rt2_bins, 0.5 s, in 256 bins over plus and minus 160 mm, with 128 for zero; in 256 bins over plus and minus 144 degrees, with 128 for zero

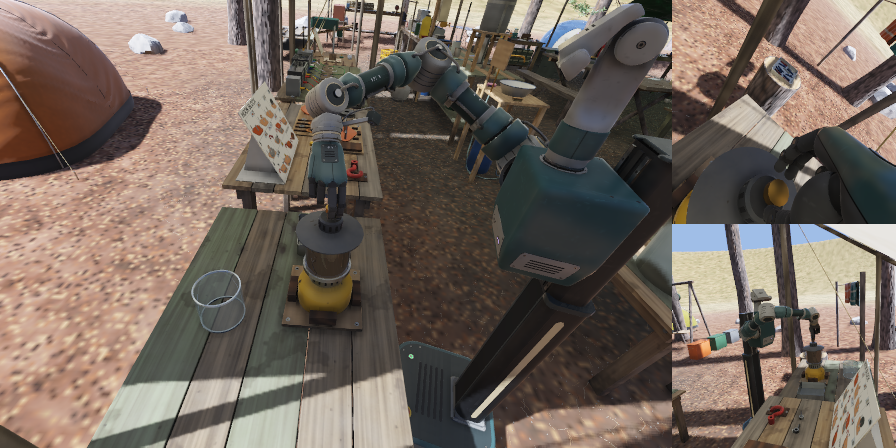R 469 105 1060, 0 0 -100, -42 91 0, 35, tips 15 22 124, 24 72 125, 6 72 125, -10 40 66, -21 39 60. Camera 329 628 1441, 19 -76 -62, -95 -30 8

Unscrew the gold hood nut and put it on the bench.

0 129 126 128 128 128 128 184 128 131 128 128 124 128 128 124 128 128 128 128 128 128 128
